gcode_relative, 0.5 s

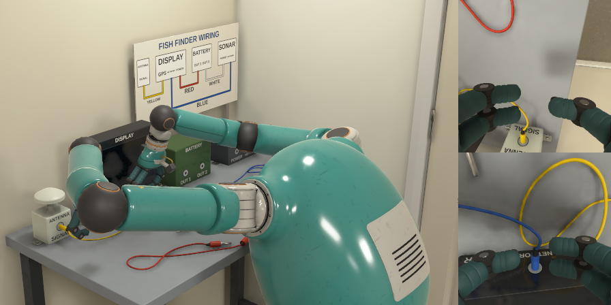R 556 53 75, 23 12 -96, -6 99 11, 26, tips 0 -22 129, 12 21 131, -12 21 130. L 448 330 99, 19 -18 -96, 2 98 -18, 25, tips 0 21 130, 12 -21 131, -12 -20 130. Base. Camera -749 1293 869, 59 -73 -35, -78 -63 1

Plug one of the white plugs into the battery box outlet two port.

T1 G91 G1 X-88.2 Y-48.0 Z-17.3 A2.1 B1.2 C4.2 S27.1
T1 M100 (middle) 0.0 1.1 -0.6
T2 G91 G1 X0.0 Y0.0 Z0.0 A0.0 B0.0 C0.0 S24.5
